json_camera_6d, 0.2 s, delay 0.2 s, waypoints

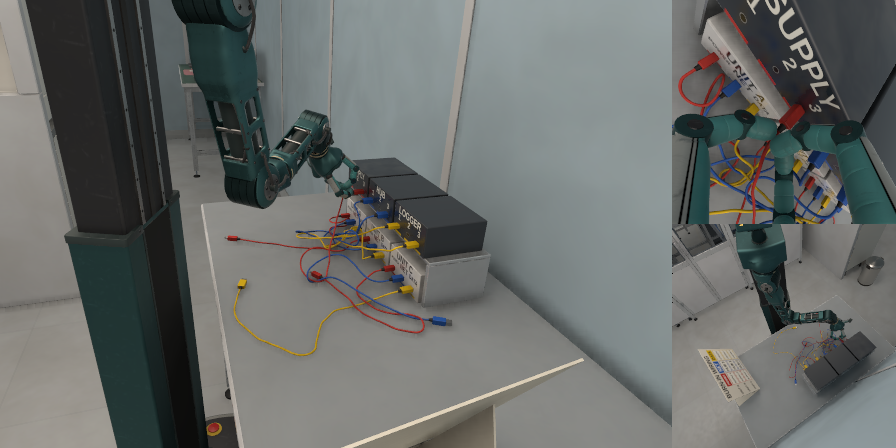R 43 -96 1267, 61 61 50, 62 3 -79, 9, tips 0 -16 137, -3 -2 128, -16 9 138. Base. Camera 596, 3 -90 -42
{"arm": {"position": [0.043, -0.096, 1.267], "rotation": [0.494, -0.794, 0.355, 0.615, 0.031, -0.788], "gripper": 0.009, "thumb": [0.000, -0.016, 0.137], "index": [-0.003, -0.002, 0.128], "middle": [-0.016, 0.009, 0.138]}, "base": [0.000, 0.000, 0.000]}

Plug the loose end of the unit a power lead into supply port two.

{"arm": {"position": [0.039, -0.099, 1.263], "rotation": [0.494, -0.793, 0.355, 0.615, 0.030, -0.788], "gripper": 0.022, "thumb": [0.000, -0.019, 0.136], "index": [0.016, 0.009, 0.136], "middle": [-0.017, 0.010, 0.137]}, "base": [0.000, 0.000, -0.001]}
